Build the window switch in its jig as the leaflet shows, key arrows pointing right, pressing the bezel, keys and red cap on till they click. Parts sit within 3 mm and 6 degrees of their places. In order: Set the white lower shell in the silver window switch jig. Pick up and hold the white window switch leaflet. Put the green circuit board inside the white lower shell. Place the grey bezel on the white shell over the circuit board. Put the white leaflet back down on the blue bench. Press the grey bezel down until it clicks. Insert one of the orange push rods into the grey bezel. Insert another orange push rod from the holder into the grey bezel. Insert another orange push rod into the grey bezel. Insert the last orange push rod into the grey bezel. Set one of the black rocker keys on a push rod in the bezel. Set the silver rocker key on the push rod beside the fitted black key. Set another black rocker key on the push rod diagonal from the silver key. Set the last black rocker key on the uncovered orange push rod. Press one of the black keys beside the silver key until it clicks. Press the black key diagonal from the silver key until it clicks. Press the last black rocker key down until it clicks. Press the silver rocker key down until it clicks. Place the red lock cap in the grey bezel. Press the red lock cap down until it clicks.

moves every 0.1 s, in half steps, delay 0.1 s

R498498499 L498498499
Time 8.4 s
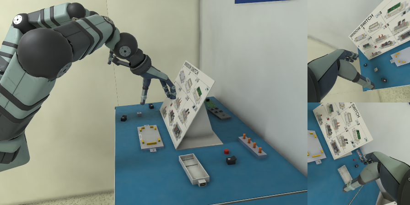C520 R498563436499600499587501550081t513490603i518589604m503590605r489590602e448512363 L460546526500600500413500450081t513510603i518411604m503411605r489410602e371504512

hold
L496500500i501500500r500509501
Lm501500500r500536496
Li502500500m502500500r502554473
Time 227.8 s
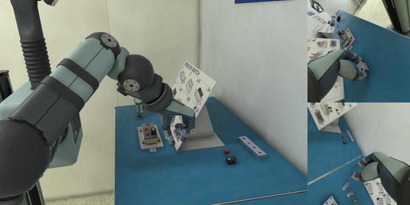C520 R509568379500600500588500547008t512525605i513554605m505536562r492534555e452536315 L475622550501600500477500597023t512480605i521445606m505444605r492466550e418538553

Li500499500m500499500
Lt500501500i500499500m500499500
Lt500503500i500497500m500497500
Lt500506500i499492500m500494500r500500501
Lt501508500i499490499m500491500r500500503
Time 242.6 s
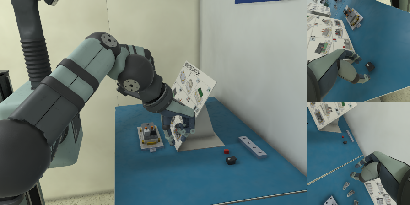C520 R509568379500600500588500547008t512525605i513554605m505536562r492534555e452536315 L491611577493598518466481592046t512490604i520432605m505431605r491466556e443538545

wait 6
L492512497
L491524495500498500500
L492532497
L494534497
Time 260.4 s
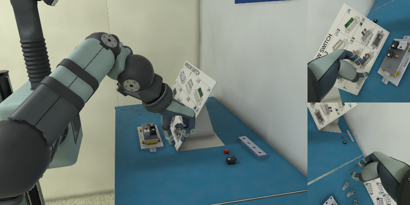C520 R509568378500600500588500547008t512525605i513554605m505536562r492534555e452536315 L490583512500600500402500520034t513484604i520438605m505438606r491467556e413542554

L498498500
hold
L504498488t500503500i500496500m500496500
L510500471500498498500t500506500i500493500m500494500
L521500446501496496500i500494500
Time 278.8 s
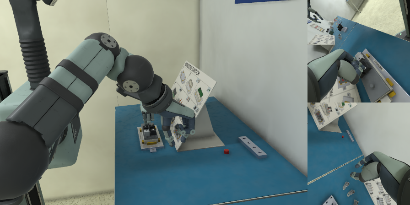C520 R509569378500600500588500547008t512525605i513554605m505536562r492534555e452536315 L486609490501600500486500599000t518463568i515462604m505463562r492466555e430534549

L505480505502500502500i499496501
L518478504i500499500
L526488505i500499500
L527502508
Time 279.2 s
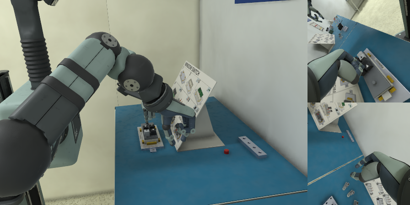C520 R509568378500600500588500547008t512525605i513554605m505536562r492534555e452536315 L489605492500600501485499599000t518463568i515461604m505463562r492466555e432532547

L517514506i500499500
L506520503i500499500
L498520502i500499500
L496516499i499498501
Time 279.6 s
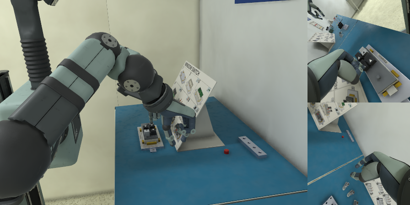C520 R509568378500600500588500547008t512525605i513554605m505536562r492534555e452536315 L492608492499600501486498599000t518463568i515462604m505463562r492466555e435532546

L496514499i499495502
hold
hold
Li499492503
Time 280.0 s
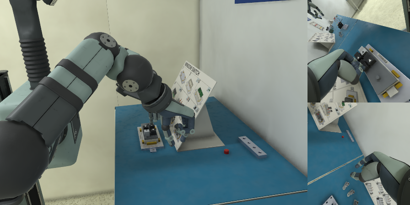C520 R509568378500600500588500547008t512525605i513554605m505536562r492534555e452536315 L492609492500600501486499599000t518464568i515465603m505463562r492466555e435533546

Li499494502
Li499493503
Li498492503
L495516505
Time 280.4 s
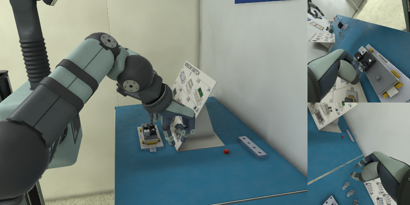C520 R509569378500600500588500547008t512525605i513554605m505536562r492534555e452536315 L492609492500600501486499599000t518463568i515465603m505463562r492466555e435533546

L495520505i498490503
L496522503
L495522505
hold
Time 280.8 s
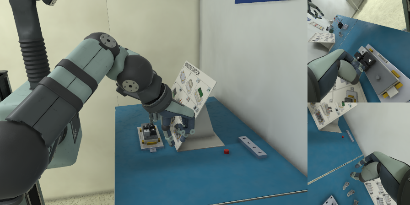C520 R509568378500600500588500547008t512525605i513554605m505536562r492534555e452536315 L492609492500600501486499599000t517464568i515465603m505463562r492466555e436533546

Li498488504
Li498487504
hold
Li497486504
L495508505i497485504
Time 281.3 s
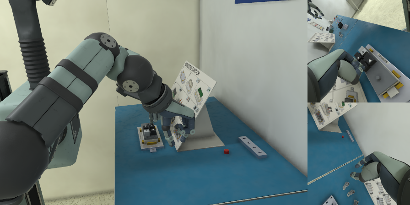C520 R509569378500600500588500547008t512525605i513554605m505536562r492534555e452536315 L492609492500600501486499599000t518464568i515465603m505463562r492466555e436533546

L495492505i497484504
L497482494498500500500i497485504
L499476478i498491502
L501482462i501503499
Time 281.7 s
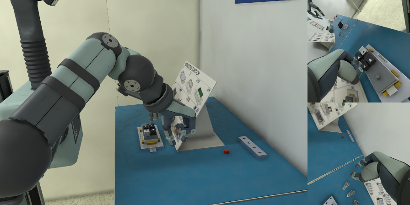C520 R509569379500600500588500547008t512525605i513554605m505536562r492534555e452536315 L492607491499600501485499599000t518463568i513452607m505463562r492466555e435531545

L504494452e528496485
L503508460i501508498
L501518476i501506498
L499520490i500504499
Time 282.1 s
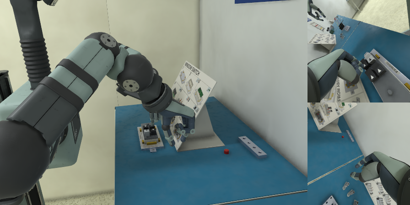C520 R509568378500600500588500547008t512525605i513554605m505536562r492534555e452536315 L494607483500600501486499599000t518463568i514457605m505463562r492466555e440531543

L498520498
L498518502i500499500
L498524504i500498501
L497524506
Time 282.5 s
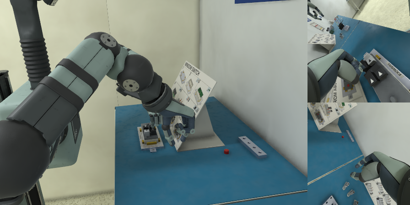C520 R509568378500600500588500547008t512525605i513554605m505536562r492534555e452536315 L494609481501600500486500599000t518463568i515464603m505463562r492466555e441532543

Li499494502
hold
Li498492503
Li498491503
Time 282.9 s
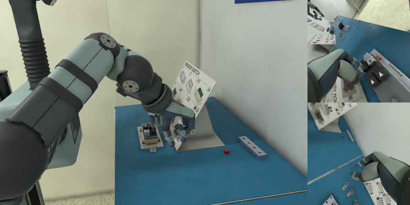C520 R509568378500600500588500547008t512525605i513554605m505536562r492534555e452536315 L494609481501600500486500599000t517464568i515465603m505463562r492466555e441532543

Li498491503
Li498490503
L495512509i498491503
L495498509
L491486505i498492503
L486476500502500500500i498492502
